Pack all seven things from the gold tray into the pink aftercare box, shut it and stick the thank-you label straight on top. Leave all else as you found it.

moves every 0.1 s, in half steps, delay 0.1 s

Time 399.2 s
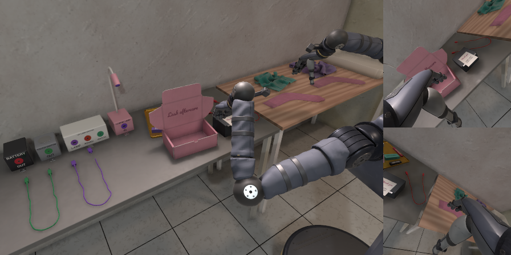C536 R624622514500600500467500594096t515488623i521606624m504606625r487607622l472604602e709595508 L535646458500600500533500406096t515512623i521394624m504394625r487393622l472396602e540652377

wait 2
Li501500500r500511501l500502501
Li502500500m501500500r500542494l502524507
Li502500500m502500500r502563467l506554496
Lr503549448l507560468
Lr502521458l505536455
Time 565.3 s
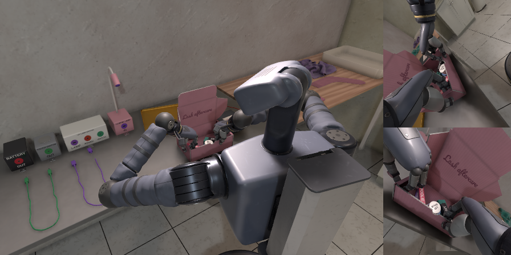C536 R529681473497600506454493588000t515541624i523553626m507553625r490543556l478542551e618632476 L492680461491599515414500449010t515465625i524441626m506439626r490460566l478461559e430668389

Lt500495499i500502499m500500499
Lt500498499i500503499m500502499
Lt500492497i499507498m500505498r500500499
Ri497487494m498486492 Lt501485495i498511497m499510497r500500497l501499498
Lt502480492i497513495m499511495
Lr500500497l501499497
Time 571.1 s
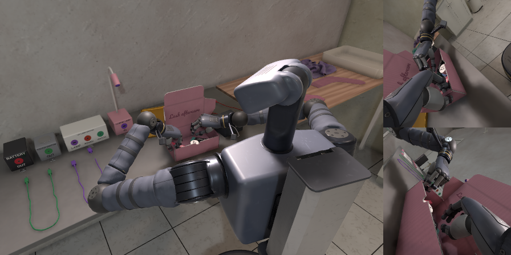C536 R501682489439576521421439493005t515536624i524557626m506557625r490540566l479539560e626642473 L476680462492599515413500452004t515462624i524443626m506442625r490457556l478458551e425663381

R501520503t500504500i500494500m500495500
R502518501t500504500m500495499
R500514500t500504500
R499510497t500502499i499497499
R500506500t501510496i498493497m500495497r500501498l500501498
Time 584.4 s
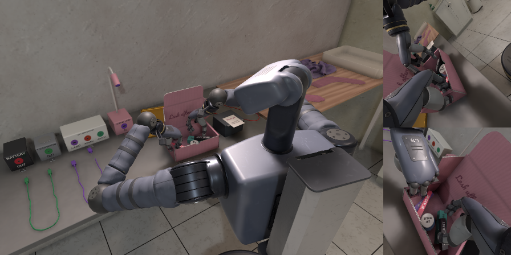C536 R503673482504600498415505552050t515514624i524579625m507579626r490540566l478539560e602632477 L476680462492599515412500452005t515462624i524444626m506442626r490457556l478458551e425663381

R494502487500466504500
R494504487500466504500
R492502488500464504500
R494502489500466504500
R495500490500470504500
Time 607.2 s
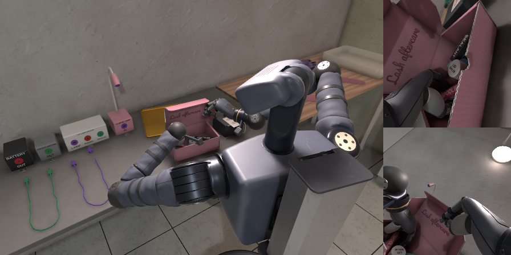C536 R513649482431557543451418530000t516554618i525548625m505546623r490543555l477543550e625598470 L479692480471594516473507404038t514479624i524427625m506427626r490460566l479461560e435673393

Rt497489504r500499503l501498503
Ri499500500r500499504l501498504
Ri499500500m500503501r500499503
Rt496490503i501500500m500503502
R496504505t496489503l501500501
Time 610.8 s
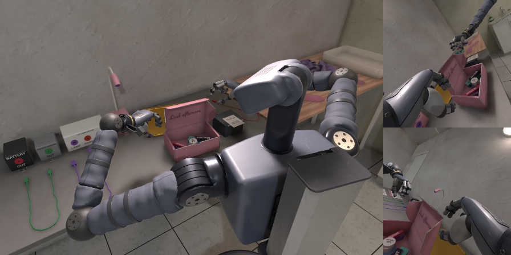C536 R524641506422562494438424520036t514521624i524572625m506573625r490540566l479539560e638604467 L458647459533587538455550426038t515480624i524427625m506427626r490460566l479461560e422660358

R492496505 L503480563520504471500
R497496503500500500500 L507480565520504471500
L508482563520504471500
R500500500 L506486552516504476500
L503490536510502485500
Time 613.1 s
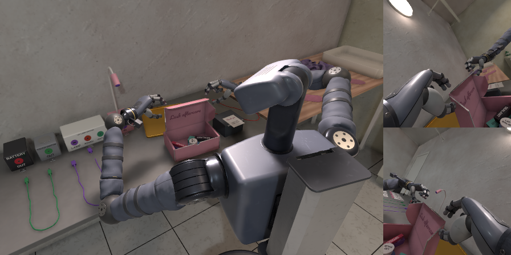C536 R518642505422563491437425521036t514521624i524572625m506573625r490540566l479539560e634606469 L466642482559562551472576441038t515480624i524427625m506427626r490460566l479461560e432675379

R486522480510500506500 L523524496511500504500
R500530478517500507500t501499500 L517528485517500507500
R508528473521500508500 L514526475521500508500
R510526469524500511500 L513524471524500511500
R512526470525500512500 L513524471525500512500m501501499
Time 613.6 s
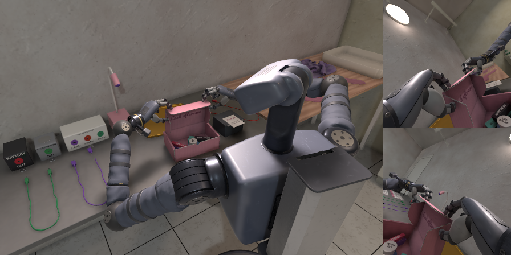C536 R516647499419558499442419510038t515521624i524573625m506574625r490540566l479539560e639618469 L471647479556557560468581451039t515480624i524427625m506426626r490460566l479461560e437683373

R512528470526500510500i500499501m500498500e527550491 L513526471525500512500t501499500
R512528470526500510500e523544490 L513528471525500512500e535536464
R512530470524500509500m500497500 L513528471524500511500m500503499
R511532472519500507500t501500500m500497500 L513530473516502508500i499501501m500504500
R511532476511500504500m500496500 L510530474511502504500
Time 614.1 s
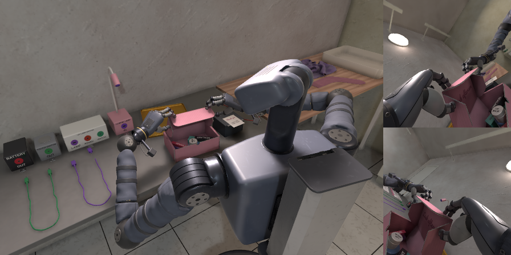C536 R520652490413547512451413490039t515520624i524573626m506575625r490540566l479539560e646630466 L475652471550548572459587471039t515479624i524426625m507425625r490460566l479461560e447692364

R513532477508500501500 L508532475507500503500t501497500i499501500m500502500
R515534478506500500500i499498499 L506532474505500504500t501493499i500503499m499504499r500499498l500500498
R515532478504500501500t502501500m499495499 L505532476503500503500r500500497
R514532480502500501500 L503530475502500501500r500500497l500500497
R515532482m499495499 L503530475t500499500r500500497
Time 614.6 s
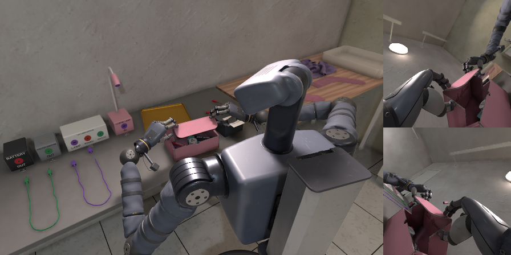C536 R524660484412544515454413484038t515520624i523572625m506574626r490540566l479539560e650636463 L477660464549544575457587477032t516474624i524428625m506425625r490460563l479461558e455697356

R515532484i500501500m500495498 L504530478t500501501l500500498
R511526487t499500500 L504526484t499507501i500498500m501501500r500499503l500500502
R508520490 L502518488r500500505l500500502
R504510495 L500510494t500504500
Ll500500501
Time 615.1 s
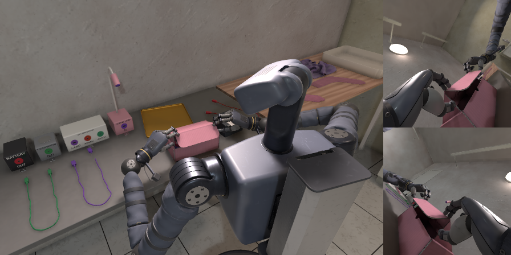C536 R527666481412544515453413484036t516521624i523573625m506572625r490540566l479539560e652639461 L477666459549544575457587477037t515479624i524427625m507427625r490460565l478461558e459699350

hold
hold
R497490507t500494500i500506500m500504500 L498494506l501500501
R493478517498500499500m500505500 L496486511
R488464525m500506500 L493476519498500499500m499500500
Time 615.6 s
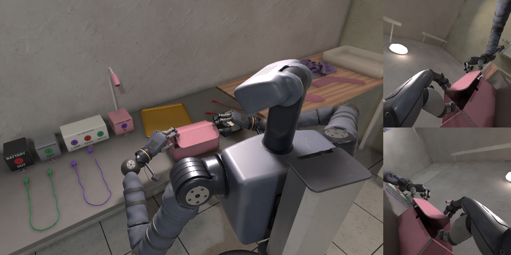C536 R526664482412545515453413485044t515517624i523577625m506575625r490540566l479539560e652638462 L477665460549544575457587477038t515479624i524427625m507426625r490460566l479461559e458699352

R483454532496500499500e485462516 L491468524496500499500
R484446537496500499500 L488462530
R487442538496500499500 L488462530496500499500
R494438538494504498500 L487460527e464474531
R497434535494508498500 L484456524498500499500m500501500
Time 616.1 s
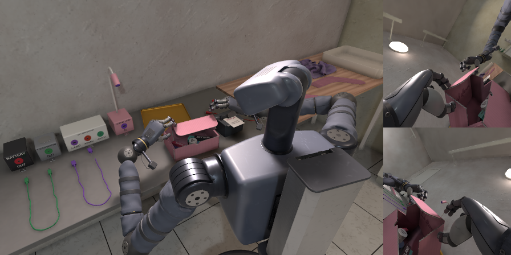C536 R523650491413547514452413489048t515515624i523578625m506579625r490540566l479539560e648628465 L474655467550546574458587474038t515479624i524427625m506426625r490460566l479461560e449694361

R494434526491518495500 L481452522498500499500
R488440515490528494500 L479454522496500499500
R484458502491524495500 L484472519496502500500
R492480499495514496500 L489490517497504503500
R503488499497508497500e491610486 L493498519497504503500
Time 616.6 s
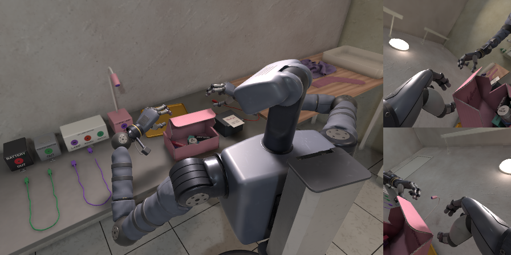C536 R520637495418552525447415504048t515515624i523578625m506579625r490540566l479539560e649638464 L470646472551548571457586472037t515479624i524427625m506427625r490460566l479461560e442688369

R504490500497506497500e488588487 L493500519497504503500
R504488501498508499500e484560492 L492500516496504505500
R499484504498510499500e480542496 L492498516497504503500
R496486505496510499500e479536498 L492500516497504503500
R495484502496512499500e474534501 L492502521494504504500
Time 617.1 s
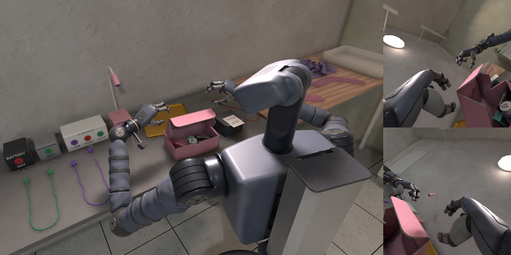C536 R520634496422555529445417510048t515515624i523578625m506579625r490540566l479539560e644654462 L467646477552552567453584471037t515479624i524427625m506427625r490460566l479461560e439684375

R488478498493520495500 L489508539491510507500
R481472493490530492500 L487516555485516511500
R476476489488536491500 L492528559483518515500
R474484484488536491500 L502538555483518515500
R470496473488536491500 L516546547482518512500
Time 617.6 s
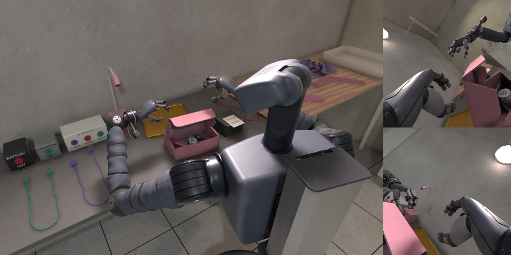C536 R516629494435563542446422532048t515515624i523578625m506579625r490540566l479539560e626665465 L466653490554566552441574469037t515479624i524427625m506427625r490460566l479461560e437676391

R465504467487536490500 L525552542483518515500
R462512464487536490500 L530556539483518515500
R461514463487536489500 L530556538483518515500
R461516463487536489500e401472513 L530556538482518514500
R461516463489536489500e403466507 L530556538483518515500
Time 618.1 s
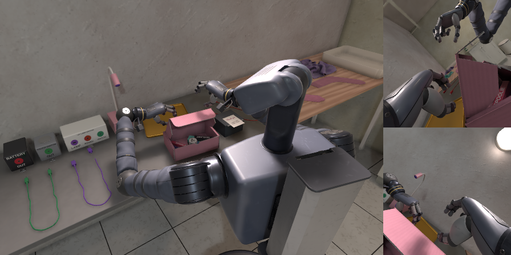C536 R507632485456574552454432558048t515515624i523578625m506579625r490540566l479539560e599664468 L473668500552579531426560469037t515479624i524427625m506427625r490460566l479461560e442670408

R462518464489534489500e399472495 L529552535486518514500
R464516465487532490500e402476488 L524544531487514512500
R472512472490526492500e426474491 L517530522490510509500
R482508480494518493500e453476495 L510516513494506504500
R491504490e479484498 L505508504
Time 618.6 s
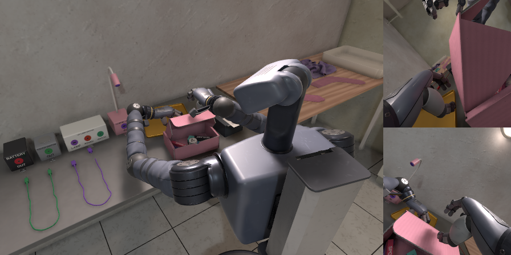C536 R499636477476581554467441574048t515515624i523578625m506579625r490540566l479539560e578657466 L479679506548586516418551473037t515479624i524427625m506427625r490460566l479461560e449663420

L502502501
R502500501500500500500
hold
hold
hold
R502512494502500501500 L502502494
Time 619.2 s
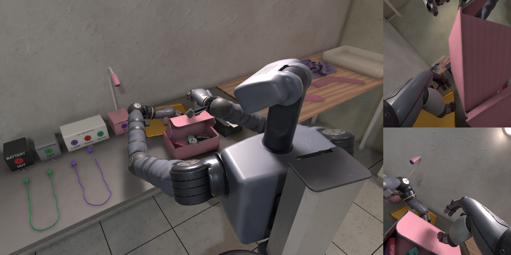C536 R499636477477581554468441574048t515515624i523578625m506579625r490540566l479539560e577656466 L479679506548586516418550473037t515479624i524427625m506427625r490460566l479461560e449663420

R504522491504500501500 L507504488
R504532489506500502500 L508506486
R504538489507500503500 L508504486
R506542485507500503500
R507544481507500503500 L501500496
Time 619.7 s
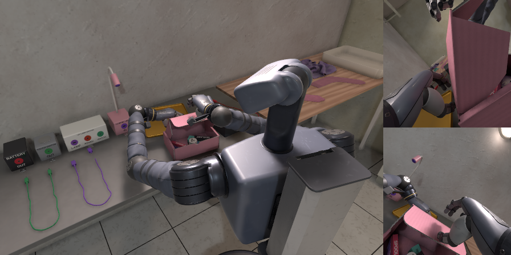C536 R500643475475578558469437571048t516515624i523578625m506579625r490540566l479539560e581662465 L481680503548586516418550473037t515479624i524427625m506427625r490460566l479461560e448666417

R507546483509500504500t499500500e521524495
R505546487509500505500e523522496
R503548493510500506500t500499500e526524495
R500548500511500504500e526524493
R496546511511500504500e526520495
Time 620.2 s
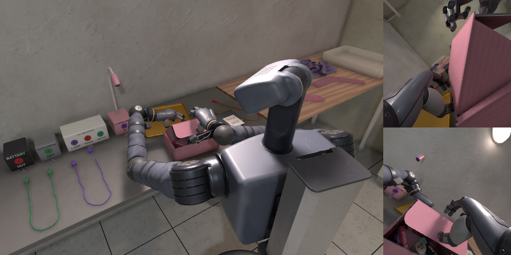C536 R501655471472571564472430565048t515515624i523578625m506579625r490540566l479539560e587669463 L481680503548586516418550473037t515479624i524427625m506427625r490460566l479461560e448667416

R493544519509500504500e523516496
R494544515506500502500e519516495
R498544506e516516491 Li500500501
R503538499
R504530495
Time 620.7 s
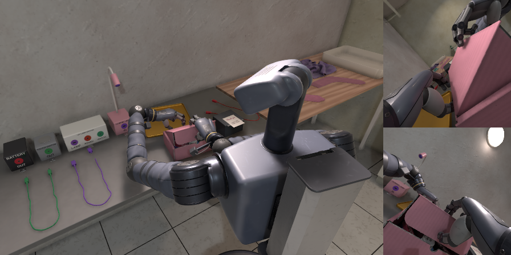C536 R500667474470567568473426562049t515515624i523578625m506579625r490540566l479539560e592673461 L481680503548586516418550473037t515479624i523427626m506427625r490460566l479461560e448666416

R501516496
R500506500
hold
Ri501500500 Li501500499
R500502500m500500501
R502502494498500499500
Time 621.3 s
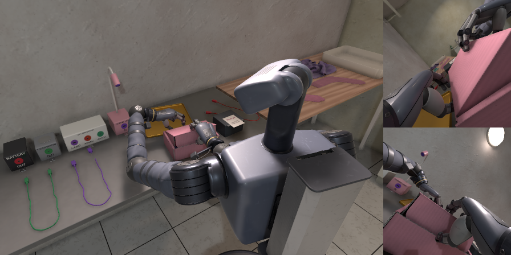C536 R501670473470567568473426562049t515514624i524579625m506579625r490540566l479539560e592674461 L481680503548586516418550473037t515479624i524427625m506427625r490460566l479461560e448666416

R505504487494500498500
R507508481487500495500i500499501
R508516479482500491500 L500500500501500503500
R507524483476500489500i499498500 Li499500500
R504530491474500490500i499497500m500497499e496508494 L500500500500500500500
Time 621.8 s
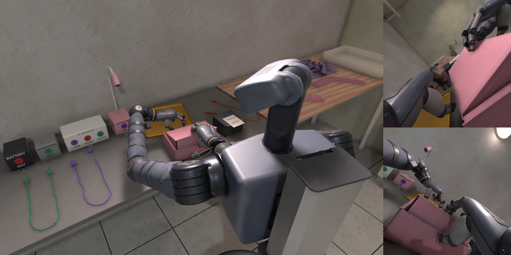C536 R503673469475577559469436571051t515514624i524580626m506581626r490540566l479539560e591676459 L481680503547587516418550473037t515479624i524427625m506427625r490460566l479461560e448666416

R502530494478500491500
R501526496485500494500i500497500m500496499
R501522496491500495500i500498499
R500518500
Rm500497499
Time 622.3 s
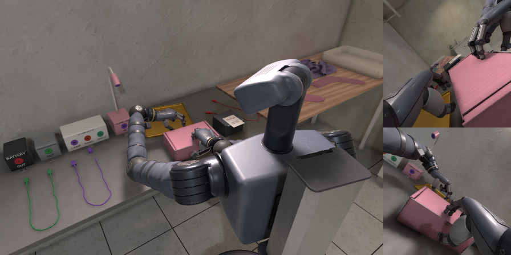C536 R503680467479585549466447578049t515514624i524578625m506579625r490540566l479539560e591678457 L481680503547587516418550473037t515479624i523427625m506427625r490460566l479461560e448667416

R500508500
hold
Ri500500501m500496500
R500504500t500504500m500499500 L499498502t500496500i500503500m500504500
R501494498t500512500m500500501 L498494506t500495500i500504500m500505500
R506480496500500500500t500506500i500496500m500497500r500500499l500500499 L495486509i500504500m500505500
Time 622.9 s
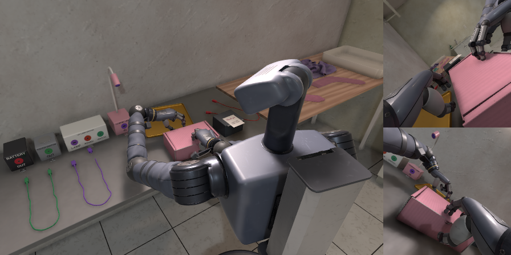C536 R503679467479585549466447578046t515519624i524579626m506580625r490540566l479539560e591678457 L480680503547587516418550473031t515476624i523429625m506430625r490460566l479461560e448666417

R524462488505498504500t500506499i500494499m500495499r500500498l500500498 L490472505496492505500t500496500i500504500m500504500
R548454482510496506500t500505499i500492499m500493499r500500497l500500498e528486515 L487462495494484510500i500504500
R574468497520496510500t500501500i500496499m500498500r500500501l500500501e576488521 L488462482492478514500t500497499i500501500r500500499
R591488520525494514500t500501501i500496500m500496501e623490515 L489468474490474513500t501488497i500505499m500506498r500500497l500500498
R596506540527494515500t500501501i500496501m500496501e653486504 L490472470490474513500t500497500i500501500m500502500r500500499l500501500
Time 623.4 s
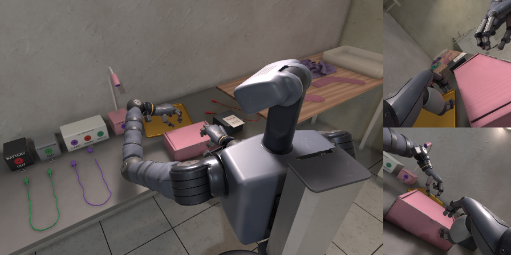C536 R517671467471576558468435569032t515525624i524570625m506574625r490540566l479539559e606676461 L477672501537591517419541458019t516469623i523434625m506436625r490460565l479461559e442664412

R594512551527494515500e663476490 L490474470490476513500t500491498i500505499m500505498r500500498l500500498
R592514555527494513500t500502500i500499500m500499500e661464477 L491478469490476513500t499506502i500499501m500497501r500500502l500500501
R592516555527494513500t500501500m500497500e654456463 L491480467490474513500
R592516555527494515500m500497500e639452451 L492482465490474513500
R590516554525492514500e620450446 L492486465490474513500e470480467
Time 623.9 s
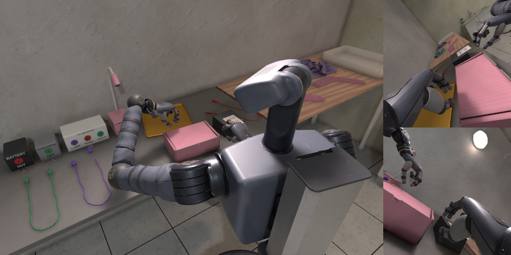C536 R542674482459555573475416548026t515527625i524568625m506568625r490540566l479539560e647666454 L474666492521597516427526436021t515471625i523435626m506435625r490460566l479461559e433662402

R586514550524492511500i500499500e596452447 L492492465490476513500t500501500
R574514546522494511500e570460457 L493494467491478512500
R553510534516496508500 L495496474493484508500
R533506521510498506500 L498498484495490507500
R515502510 L498500493
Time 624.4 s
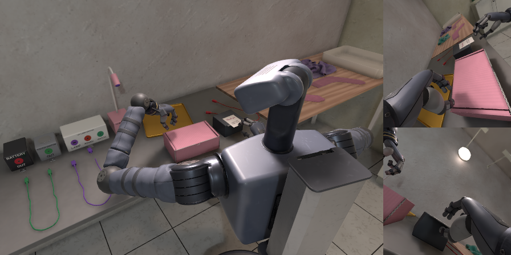C536 R559677493451538578480408532025t515527625i524567625m506568625r490540566l479539560e664657444 L472665485509599512438514423022t515472624i523435626m506435625r490460566l479461560e428658396

R505500504
hold
hold
R495498509
R489498517
R484498526
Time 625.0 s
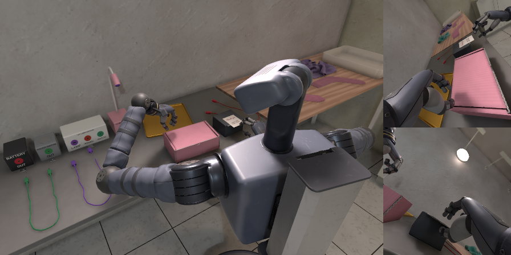C536 R559676494451537579480407532025t515527625i524567625m506568625r490540566l479539560e664657444 L472665484508599511438514423022t515472624i523435626m506435625r490460566l479461560e428658396

R481500531
R483500528
R488500521
R494498510
hold
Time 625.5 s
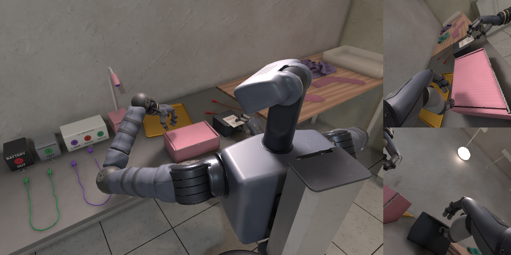C536 R554676501451537579480407532025t515527625i524567625m506568625r490540566l479539560e660659447 L472665485508599511438514423022t515472624i523435626m506435625r490460566l479461560e428658396

hold
hold
Rt500506500i500495500m500495500
R500500500
Rt500506500i500494500m500495500
Rt500505500i500494500m500495500
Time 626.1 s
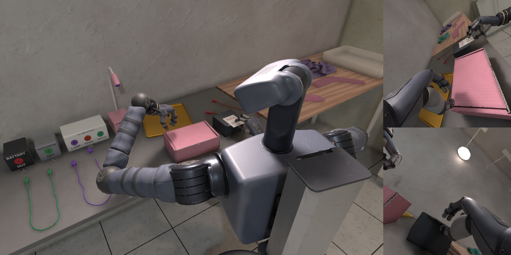C536 R554676501451537579480407532015t515532625i524562626m506563626r490540566l479539560e660659447 L472665485508599511438514423022t515472624i523435626m506435625r490460566l479461560e428658396

Rt500505500i500494500m500495500
Rt500505500i500494500m500494500
Rt500505500i500494500m500494500
Rt500506500i500494500m500494500
Rt500503499i500498499m500498499
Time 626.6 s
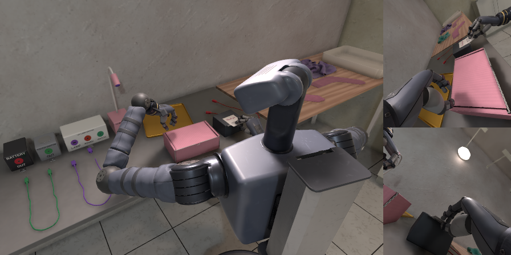C536 R554676501451537579480407532000t515539625i524553626m506554626r490540566l479539560e660659447 L472665485508599511438514423022t515472624i523435626m506435625r490460566l479461560e428658396

Rt500506498i499496498m500498498r500500499l500500499
R499502502t500510496i498495497m500496497r500500497l500500497
Rt501514495i499496498m500495498l501500497
Ri499496498m500497499r500500497l501501497
R499496502i499496498r500500497l501501497
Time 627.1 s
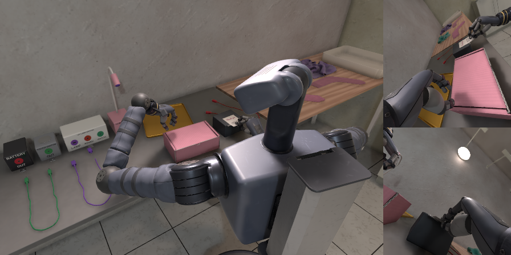C536 R554676501451537579481407532000t515539625i524551626m506552624r490540563l479539557e660659447 L472665484508599511438514423022t515472624i523435626m506435625r490460566l479461560e428658396

R499486502r500500497
R497474503i499497498r500500497l500500498
R495466507t501512496i499498498m499497498r500500497l500500498e500482511
R493452506i500499499m499495498l500500498
R489434500
